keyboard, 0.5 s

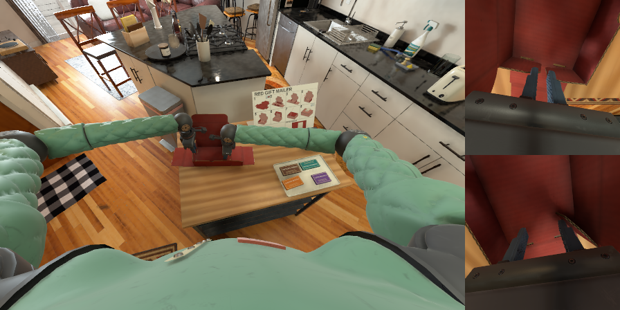R -42 745 541, -14 98 16, -2 -16 99, 55. L -220 710 539, 5 100 1, 2 1 -100, 17. Base. Head -3 54. Camera 778, 0 82 58, 100 0 0

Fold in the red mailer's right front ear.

R> d92 r7 s29 k7 l6 x51 L> d1 z2 B 0 0 0.1
